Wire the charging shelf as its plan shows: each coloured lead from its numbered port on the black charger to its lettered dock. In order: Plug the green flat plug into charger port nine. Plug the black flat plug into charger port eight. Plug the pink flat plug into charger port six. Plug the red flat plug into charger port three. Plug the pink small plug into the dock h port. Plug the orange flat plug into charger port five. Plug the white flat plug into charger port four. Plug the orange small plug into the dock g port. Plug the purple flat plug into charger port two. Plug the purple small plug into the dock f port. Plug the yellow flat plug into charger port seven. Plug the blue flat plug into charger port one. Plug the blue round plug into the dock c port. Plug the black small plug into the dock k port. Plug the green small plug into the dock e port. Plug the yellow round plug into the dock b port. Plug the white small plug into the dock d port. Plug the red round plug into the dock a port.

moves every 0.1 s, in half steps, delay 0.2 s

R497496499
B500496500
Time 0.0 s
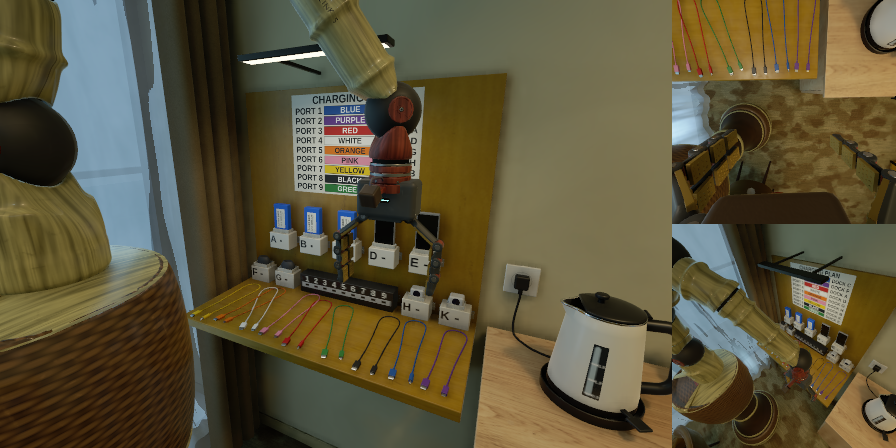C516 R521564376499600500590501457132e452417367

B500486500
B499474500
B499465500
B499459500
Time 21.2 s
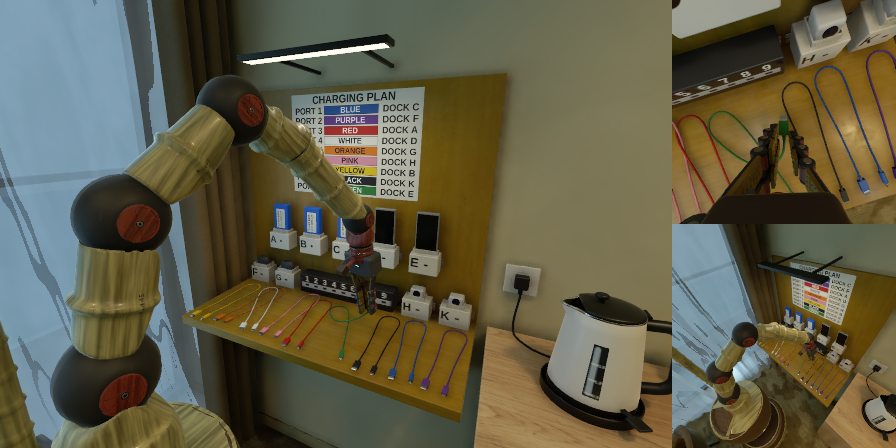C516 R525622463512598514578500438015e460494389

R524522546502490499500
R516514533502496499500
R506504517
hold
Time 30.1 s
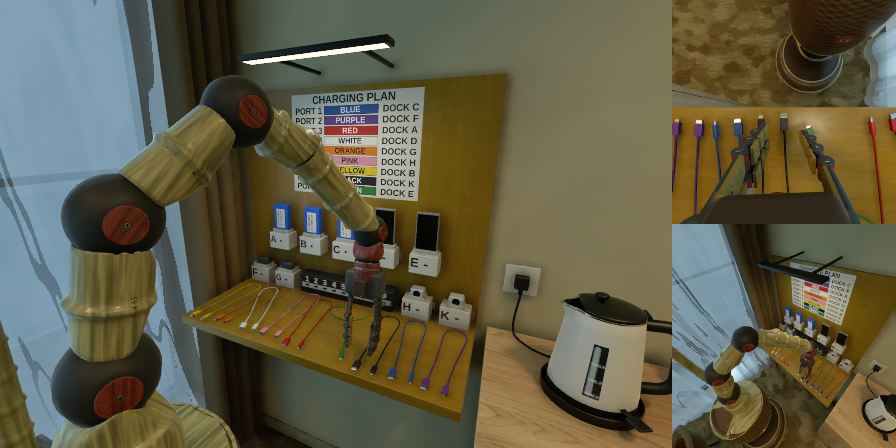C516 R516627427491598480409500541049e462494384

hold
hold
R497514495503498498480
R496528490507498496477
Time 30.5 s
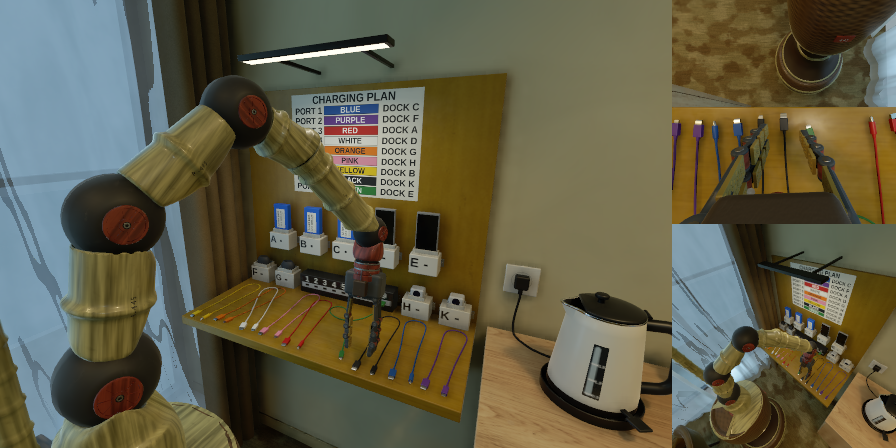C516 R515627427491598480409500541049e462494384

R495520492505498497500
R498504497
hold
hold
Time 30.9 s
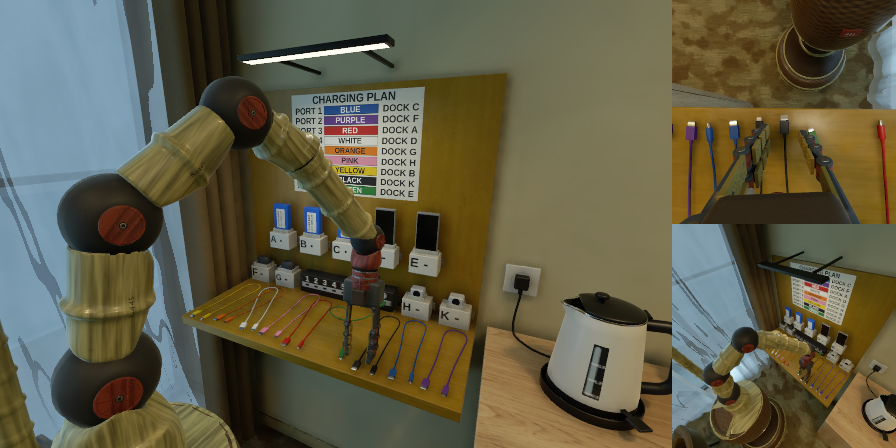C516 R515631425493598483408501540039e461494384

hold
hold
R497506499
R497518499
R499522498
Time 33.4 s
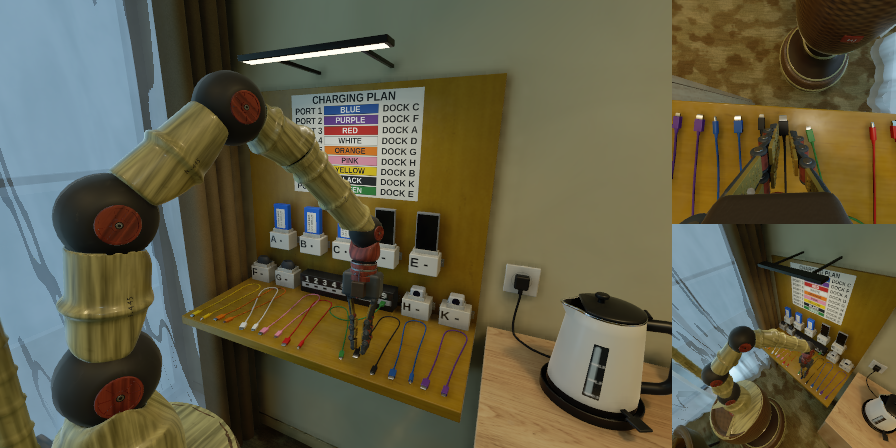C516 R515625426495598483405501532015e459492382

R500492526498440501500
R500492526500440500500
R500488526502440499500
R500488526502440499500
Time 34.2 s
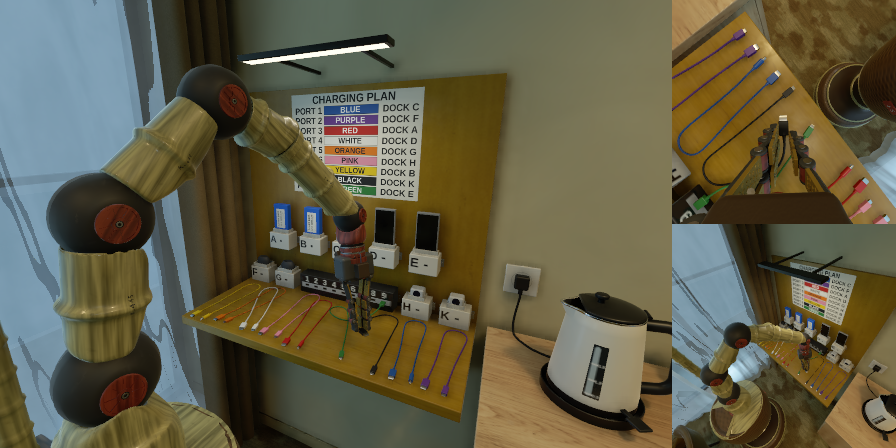C516 R516620438510598484415500447015e454490384

R500490526500440500500
R500490526500440500500
R500490526502440499500
R500490526502440499500
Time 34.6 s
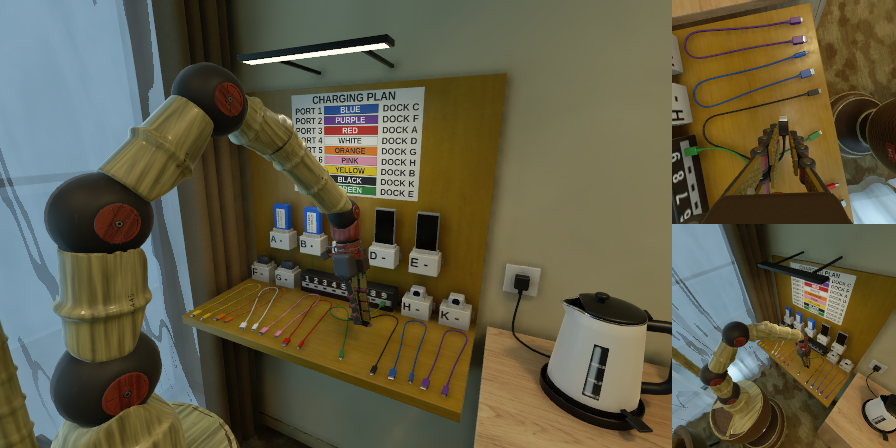C516 R516618444516598490447500415015e452489384

R500490526500440500500
R503490527500440500500
R502492525500438500500
R500490526500438500500
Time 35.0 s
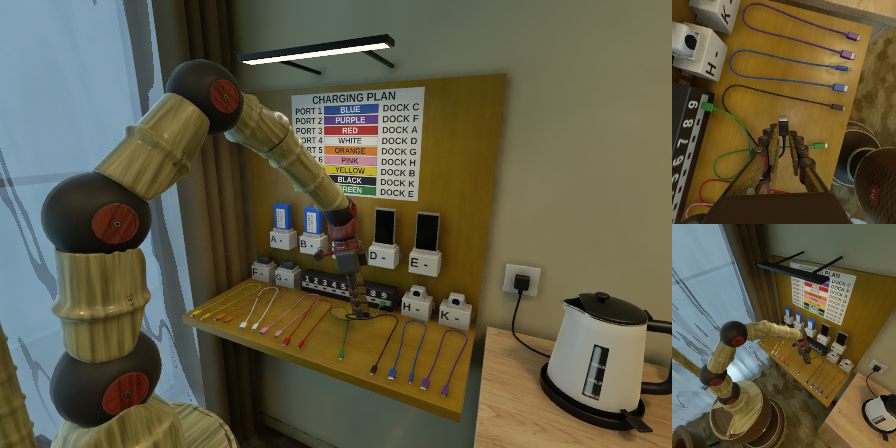C516 R517616451519598499495500400015e450489384

R500490526499440498500
R500490526500440500500
R500490526500440500500
R502490525502440499500
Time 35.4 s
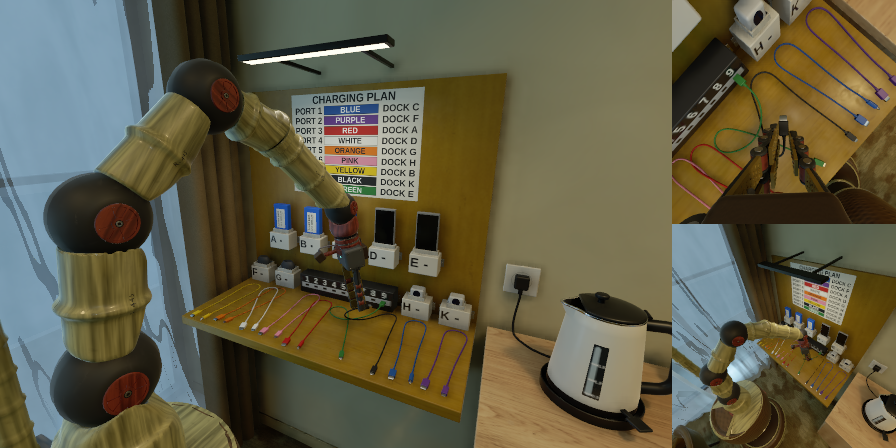C516 R517615456518598506535499406015e450488384

R501490523502440499500
R501492528500440500500
R509494540500444500500
R518502555500452500500
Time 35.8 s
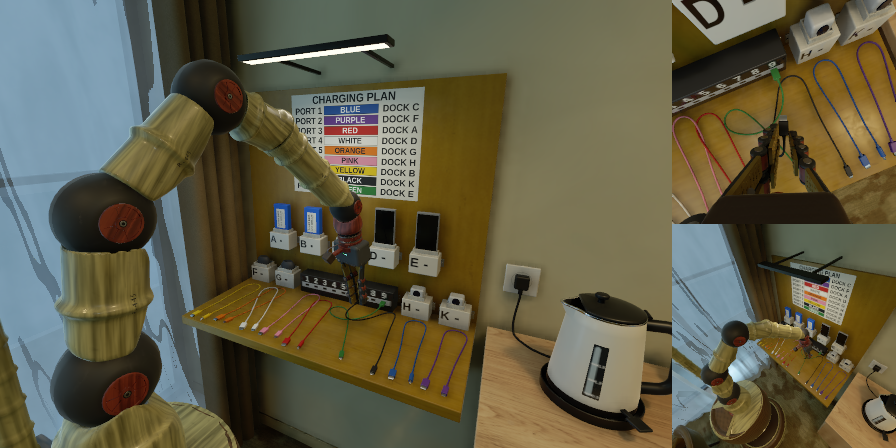C516 R517614463513598514576500435015e452489385

R527514566500470500500
R530526566
R524540549502498499500
R515550531
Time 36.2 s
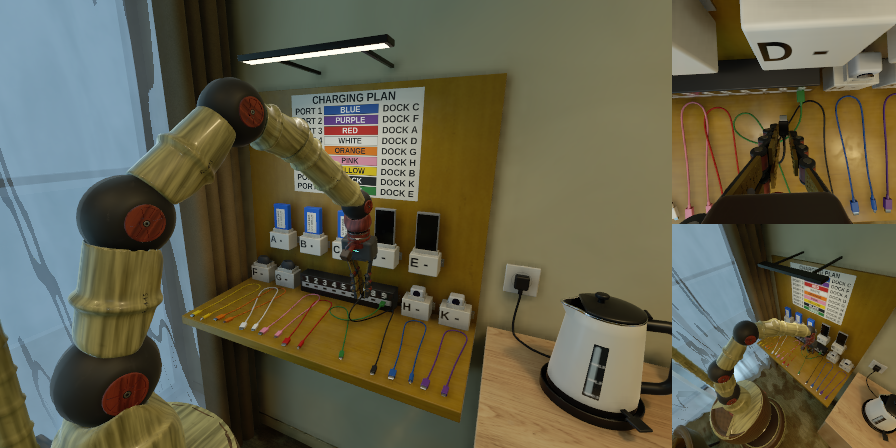C516 R522617476508598515589500455015e460496395

R507546515
R503536505
R500518500
R499504498
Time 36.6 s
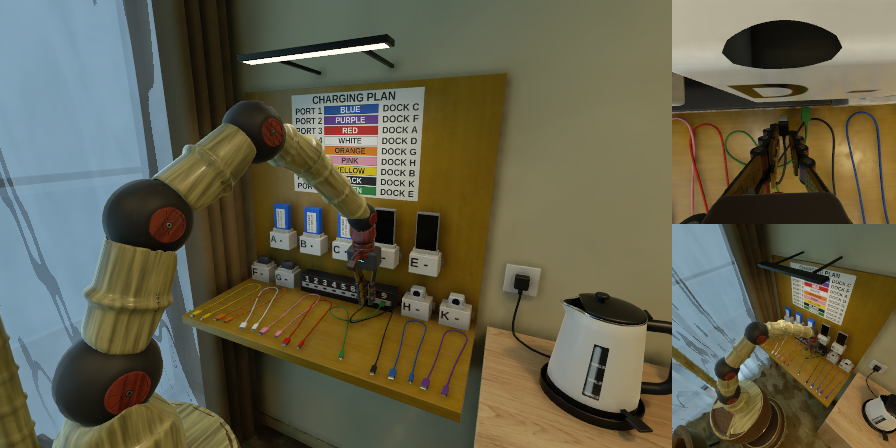C516 R525627481509598516589500455015e464502401

hold
hold
hold
hold
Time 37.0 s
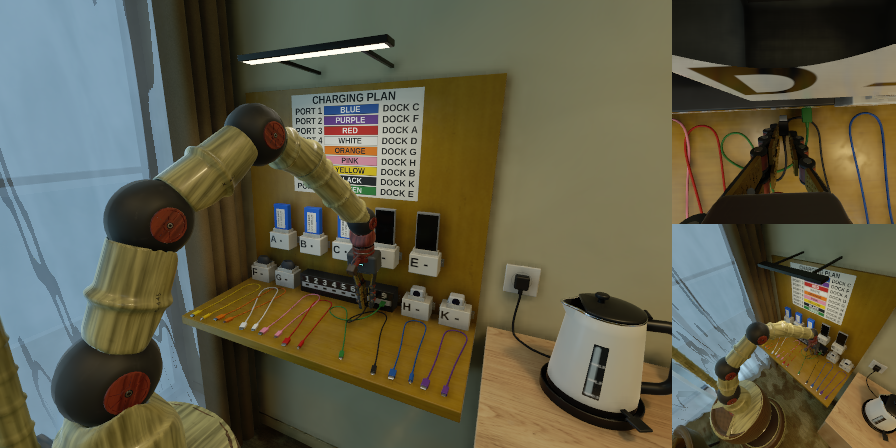C516 R525628481509598517589500455015e464502401

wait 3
R505498504500498500500
R508498509498498501500
R508498509
R503498505
R502496503
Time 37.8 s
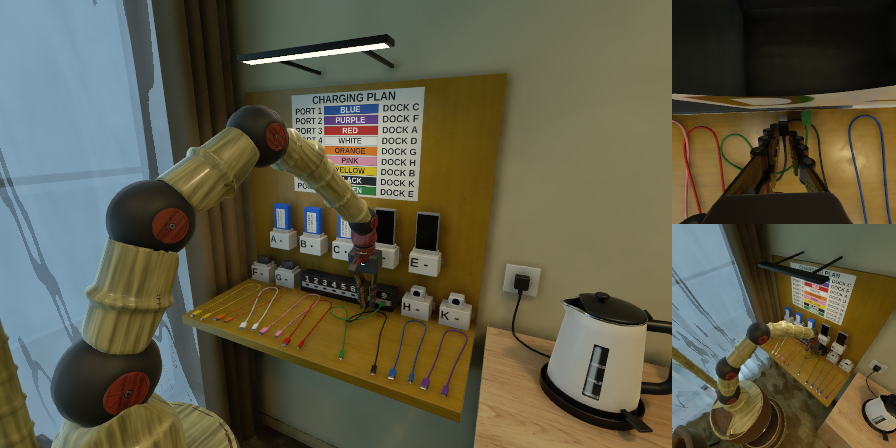C516 R526628482508598516590500456015e465503402

R500494504
R502494506
R503494508
R505494508
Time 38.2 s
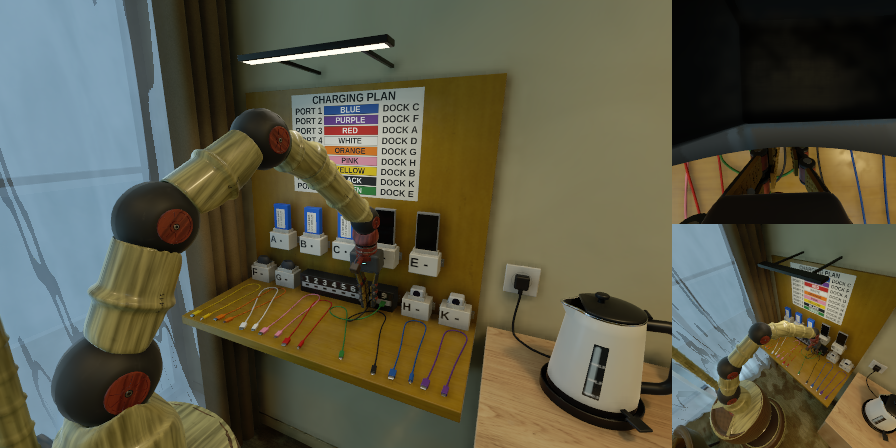C516 R527629484508599515590500456015e466504403

R506494513502500499500
R507492515
R507492515
R507492515
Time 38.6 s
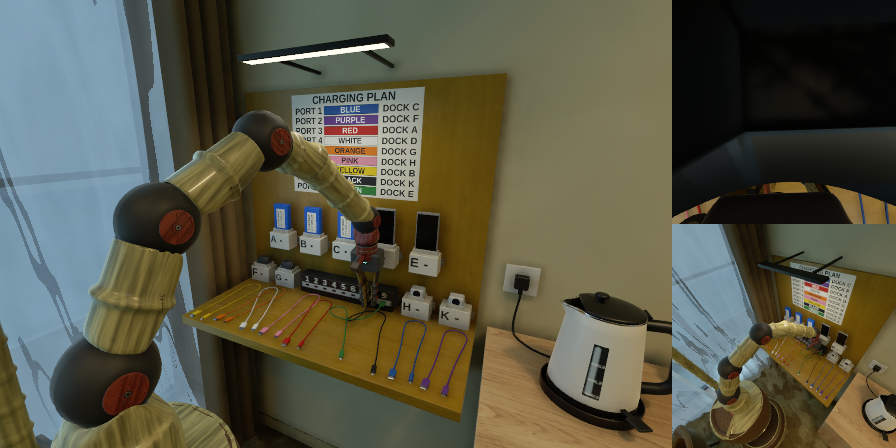C516 R527629484507599514590500456015e467505404

R506492513
hold
R504494510
R501496502
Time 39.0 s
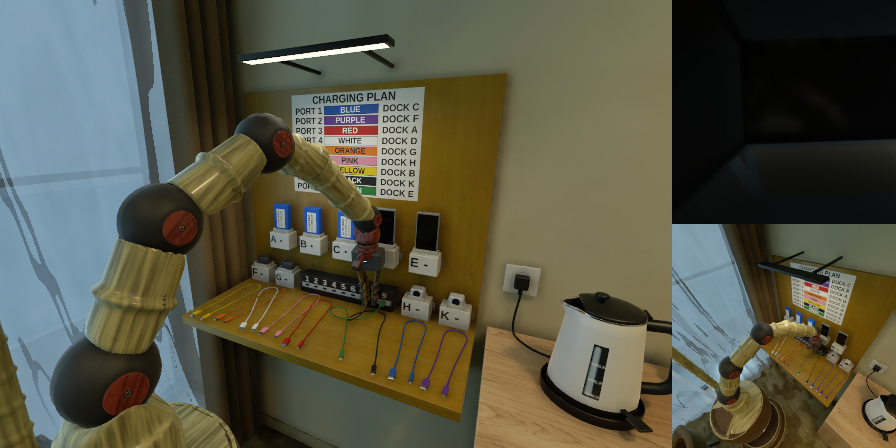C516 R528628485507599514590500456015e467506405

R497496495
hold
R497494495
R497494495
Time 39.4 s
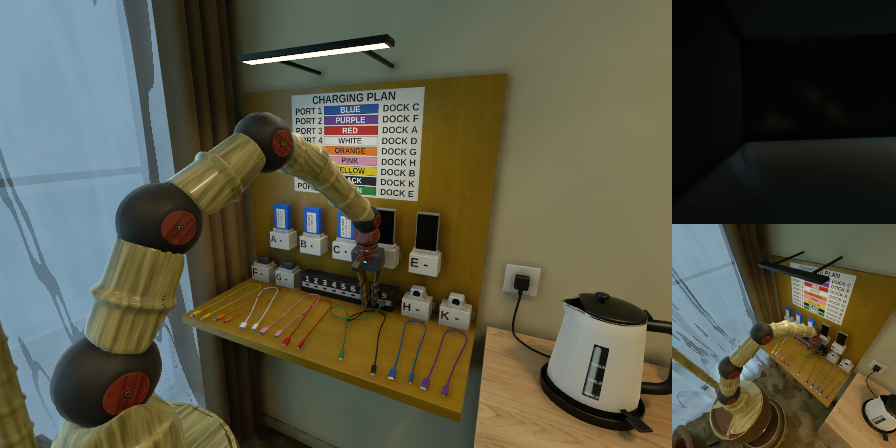C516 R528629485508599515590500456015e467505404

hold
hold
R500494500
R502494503500500500510
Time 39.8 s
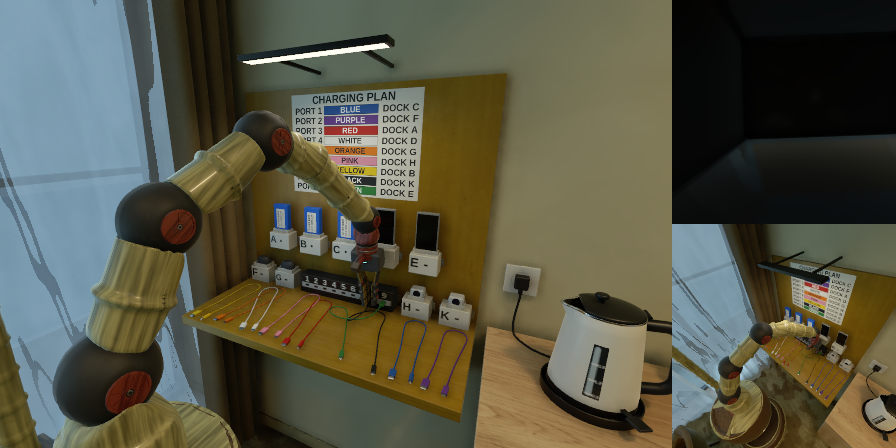C516 R528629485508598516590500456015e466505404

R502494503500500500509
hold
hold
hold
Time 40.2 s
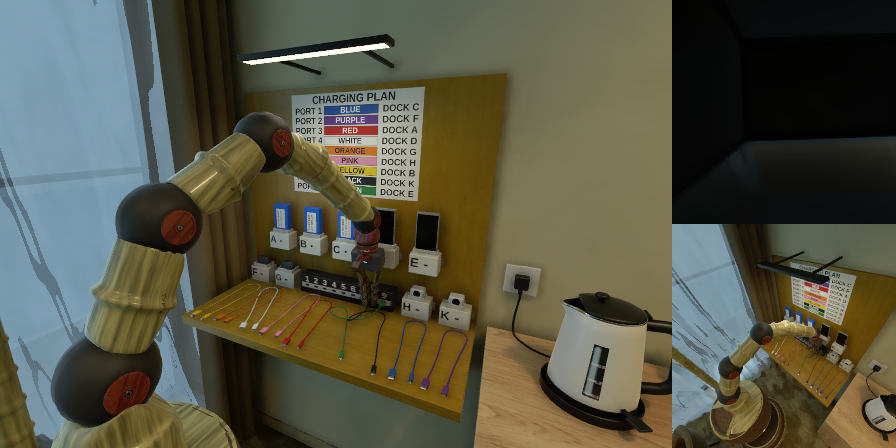C516 R528628485507599515590500456016e467505404

hold
hold
R498498497
R497492495
R495466492
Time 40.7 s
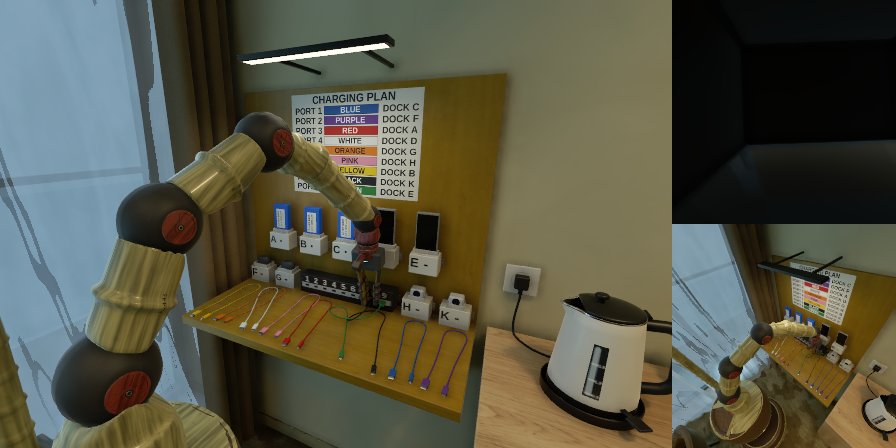C516 R528628486508599515590500456024e467505404

R490440485
R481432462
R468444438500498500500
R453460426500488500500
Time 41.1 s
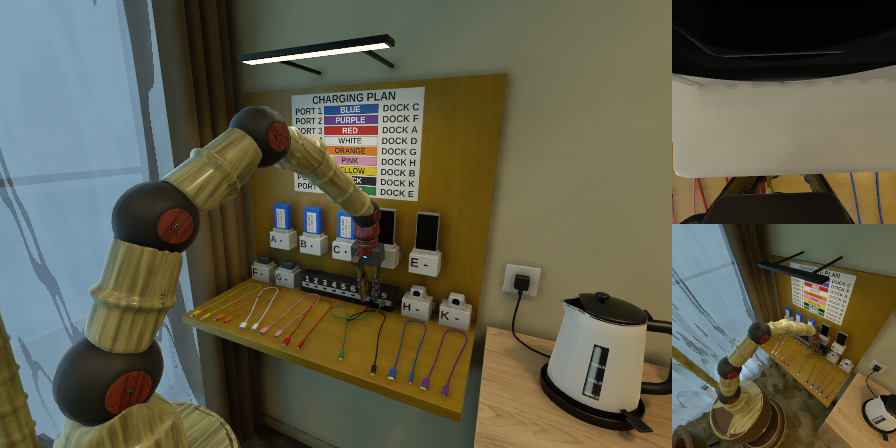C516 R527620483508598516590500456024e463499399

R442474428500474500503
R441490452498456501500
R446500478498444501505
R451504493498438501500
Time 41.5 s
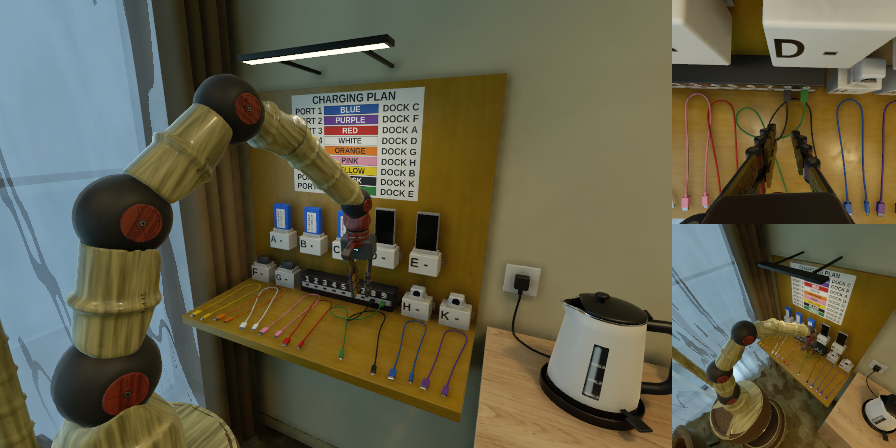C516 R516613469506598518595499468024e454490387

R451504493498436501507
R449502494498438501500
R449500494500438500500
R449502494500438500500
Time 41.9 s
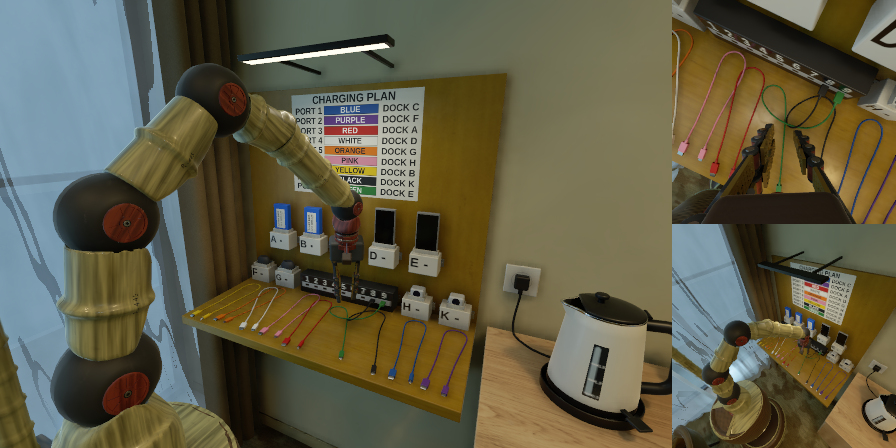C516 R505614467498598518599499514031e452489385

R451502493500438500504
R451502493499438503500
R451502493499438503500
R451502493500438500500
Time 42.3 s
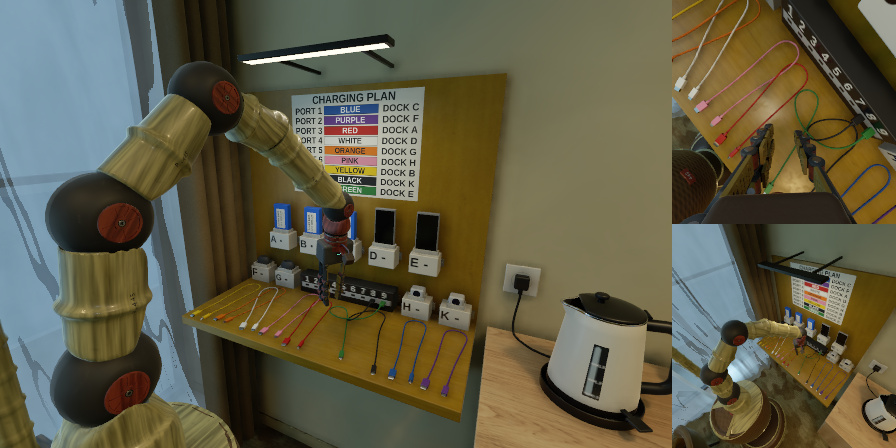C516 R496615466491598515585499552035e450489385

R451502493500438500503
R451502493499438503500
R452502492499440503500
R452502492500440500500
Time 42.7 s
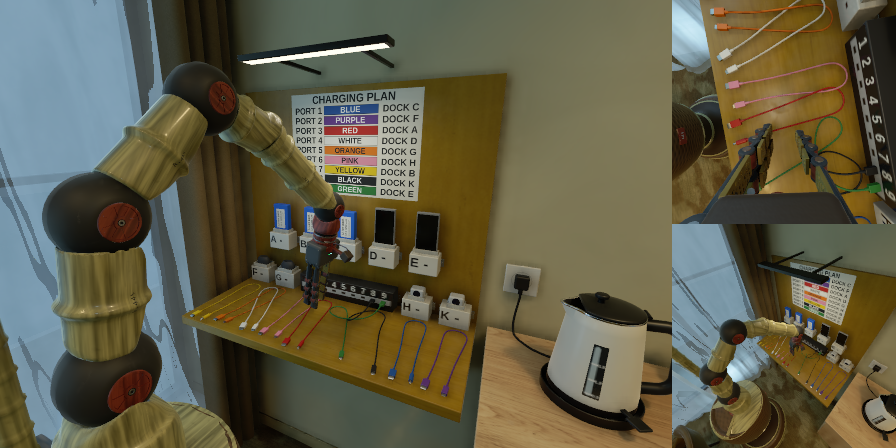C516 R484616465484598508547500588038e447489387

R451502493500438500504
R451502493499438503500
R452502492499438503503
R452502492500438500500
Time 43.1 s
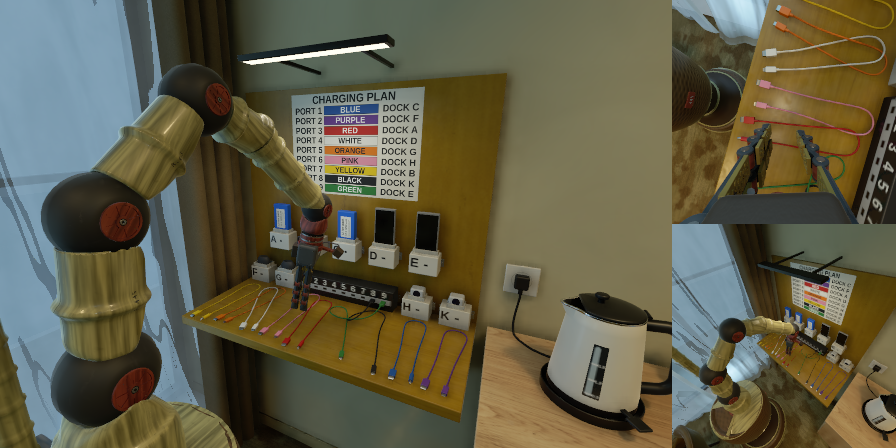C516 R475617464482598501508500600042e445489388

R451502493500440500500
R451502493499440503500
R452502492499438503504
R454502491500440500500
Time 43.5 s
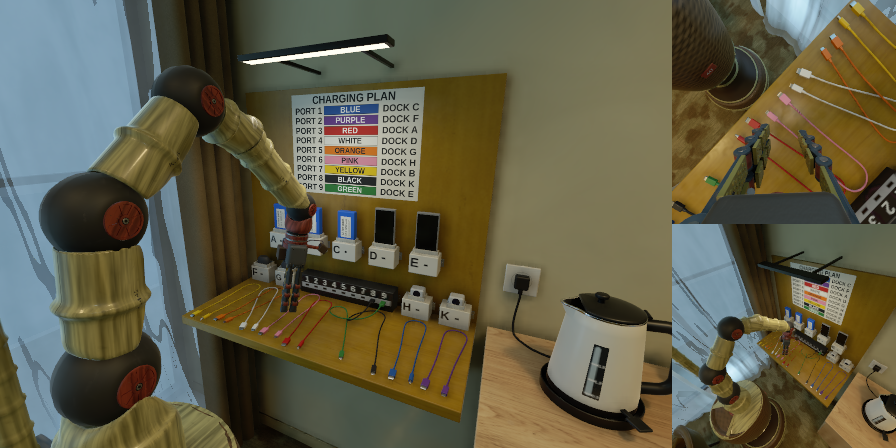C516 R463618463483598491457501590045e440489391

R455504493500442500500
R463514497498450501500
R472528501499460503500
R486534504501476502500
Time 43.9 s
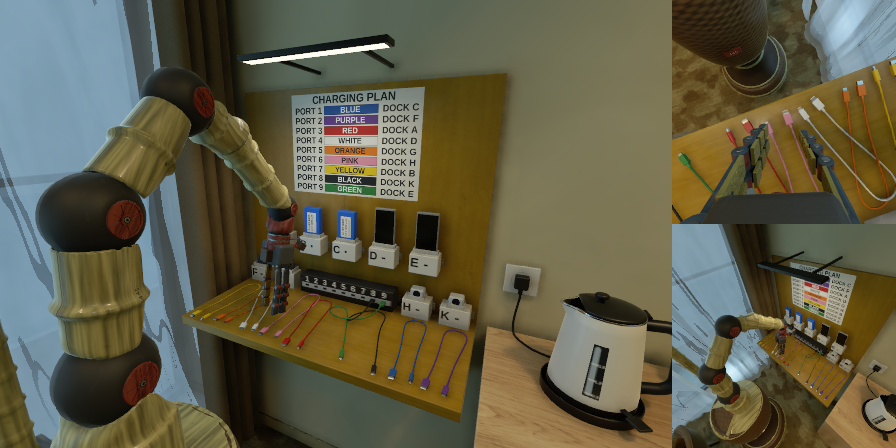C516 R453620462489598484422501563049e435490393

R498530504501490502500
R504516502
R502506499
R501500497
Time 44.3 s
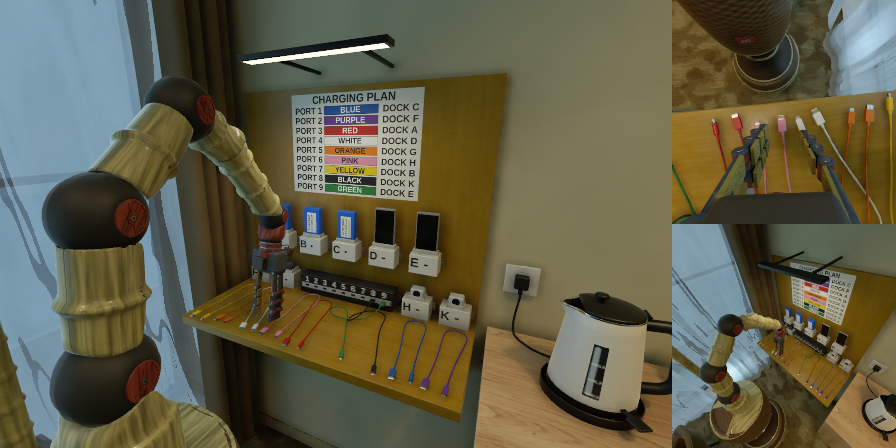C516 R450626463490598482413501550049e435492397

hold
hold
hold
hold
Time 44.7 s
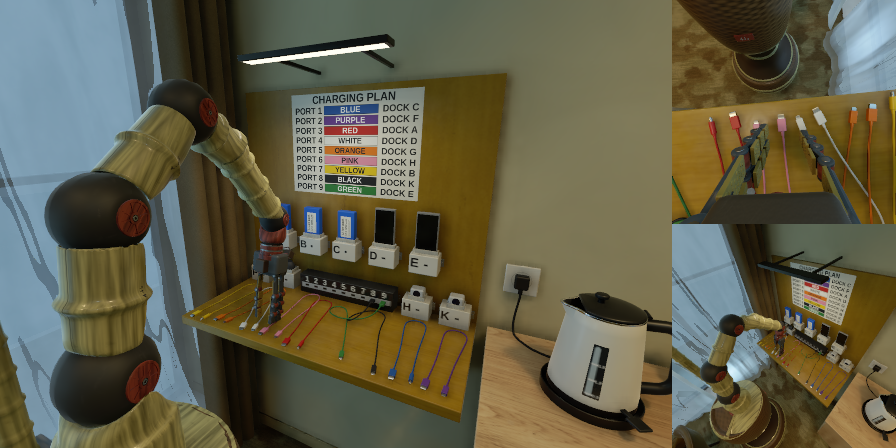C516 R450628463490598482413500550049e435493397

R502496496
hold
R502498496
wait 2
R502510496503500498481
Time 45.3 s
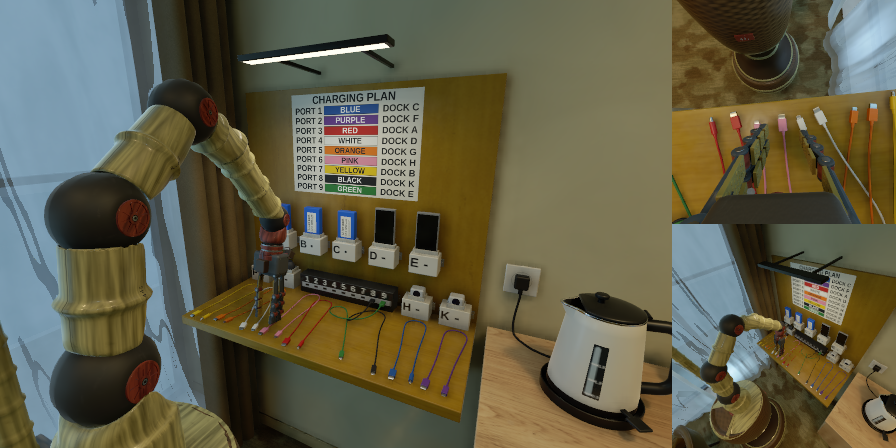C516 R451628463490598482413500550049e435493397

R505522492505502497478
R503516493
R502502496
Re502498515
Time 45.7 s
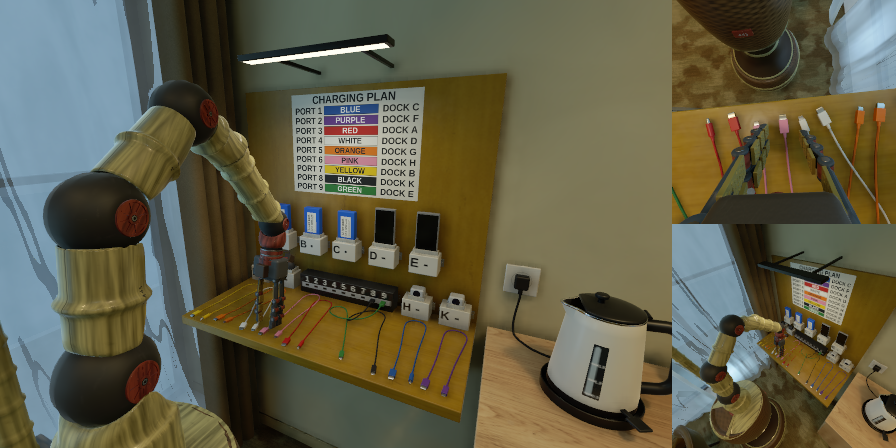C516 R451631462491598484414500551043e436494397

hold
hold
R501498497
R501506497
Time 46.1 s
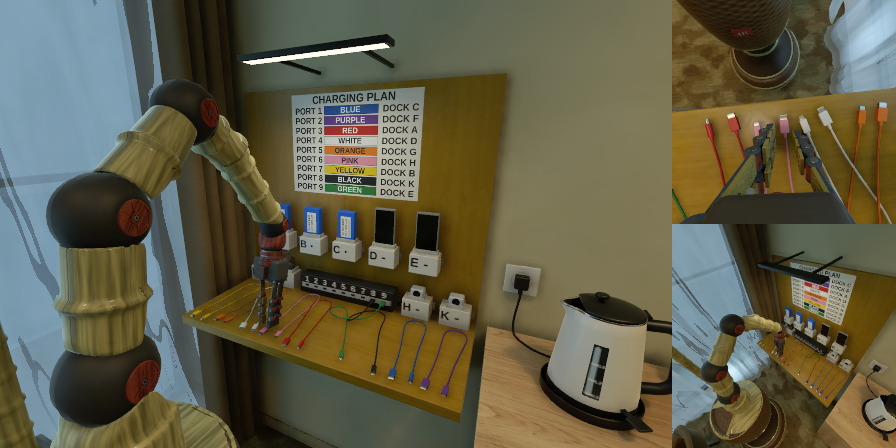C516 R451631462491598484414500551027e436493398

R501516497
R502520499
R502518499
hold
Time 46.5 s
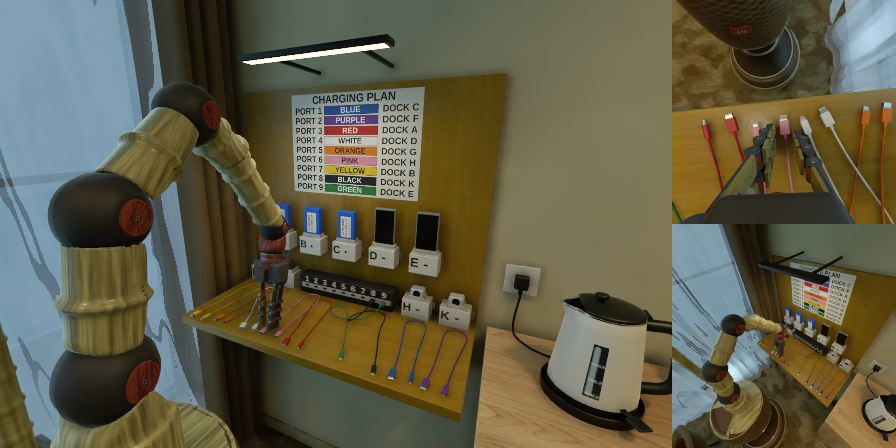C516 R451635462491598484414500551027e436494400

R501506497500500500474
hold
hold
hold
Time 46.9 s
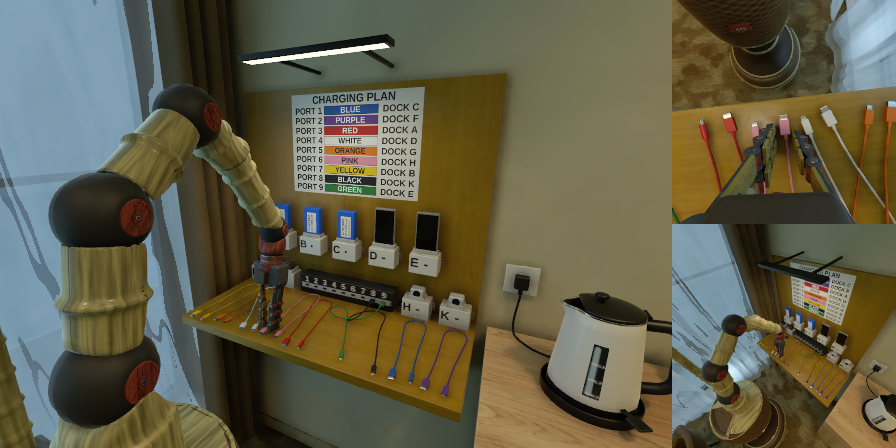C516 R451635462492598484414501551026e436495400

hold
R499506498
hold
hold
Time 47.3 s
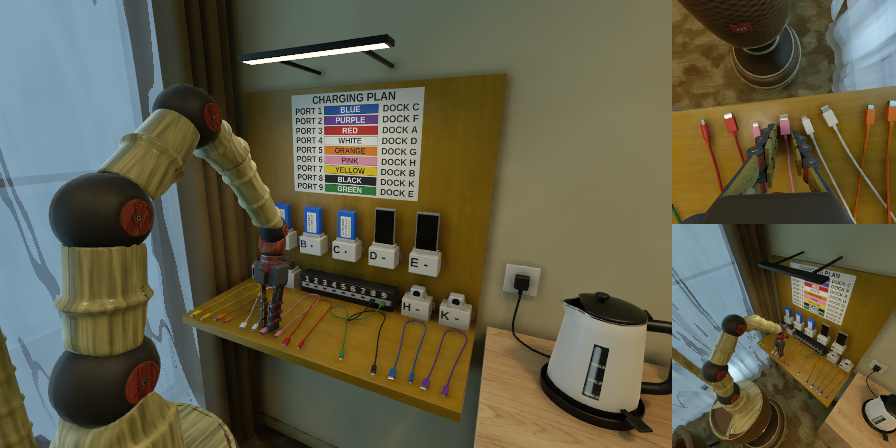C516 R452635462492598484414502551018e436495400

hold
hold
hold
hold
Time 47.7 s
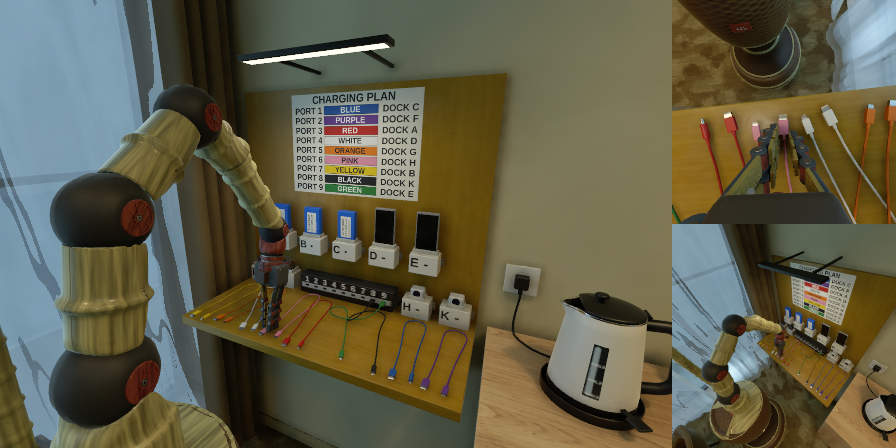C516 R452635462492598484414501551015e436495400

R496476498
R498448497501502502500
R508430497501516502500
R518434498500532500500
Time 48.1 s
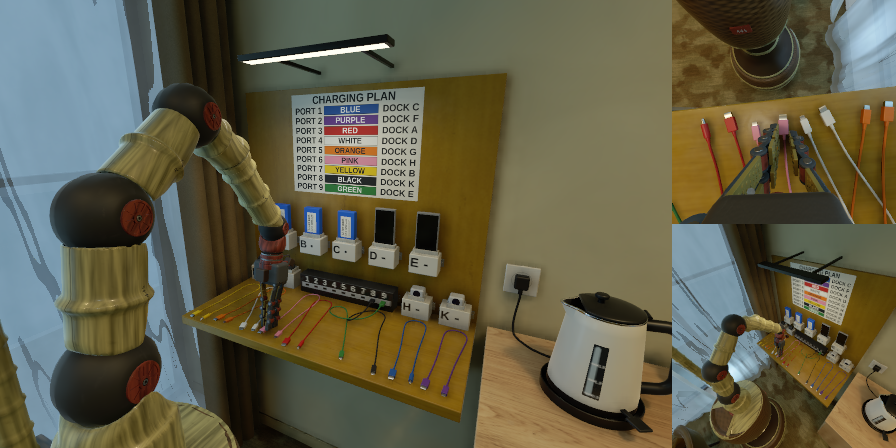C516 R451631463492598485414501551015e435493397

R528456503500546500500
R533480507500556500500
R535492506499560503500
R535490506501560502500
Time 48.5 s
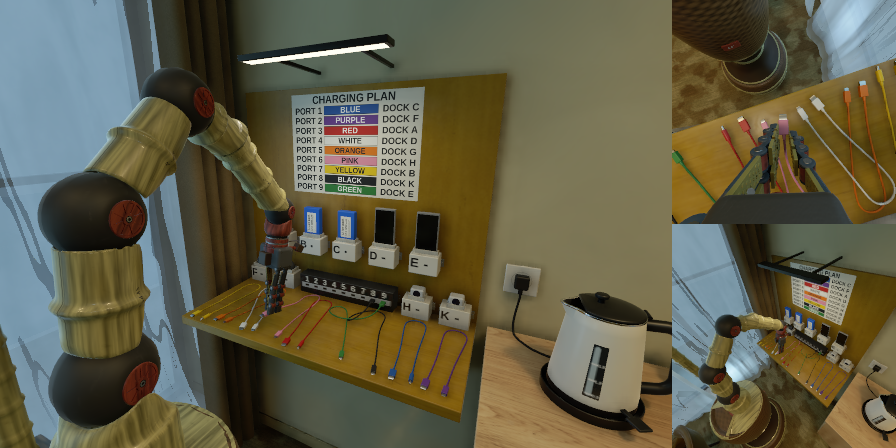C516 R456621463487598488435501576015e437490393

R534488505502560499500
R534488505501560497500
R534490505502560499500
R535490506502560499500
